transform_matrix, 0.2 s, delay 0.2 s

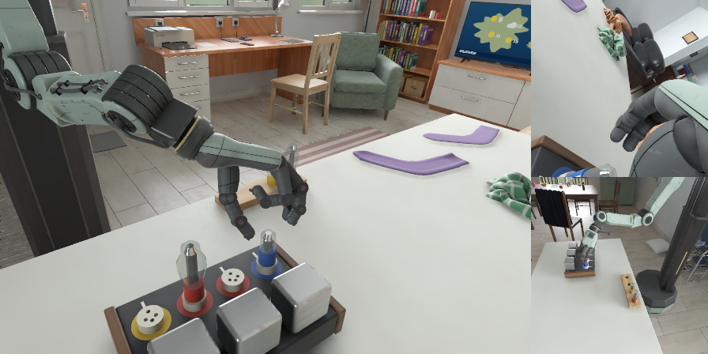R 676 401 151, 38 17 -91, 7 97 21, 52, tips 19 21 148, 31 92 150, 9 92 150, -13 48 80. Camera 1057 199 479, -77 39 -50, 43 90 4
matrix: -0.921 0.074 0.382 0.676 0.148 0.975 0.169 0.401 -0.360 0.212 -0.908 0.151; gripper: 0.052; thumb: 0.019 0.021 0.148; index: 0.031 0.092 0.150; middle: 0.009 0.092 0.150; ring: -0.013 0.048 0.080

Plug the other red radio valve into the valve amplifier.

matrix: -0.881 0.242 0.407 0.605 0.317 0.940 0.129 0.450 -0.351 0.242 -0.904 0.170; gripper: 0.054; thumb: 0.019 0.020 0.148
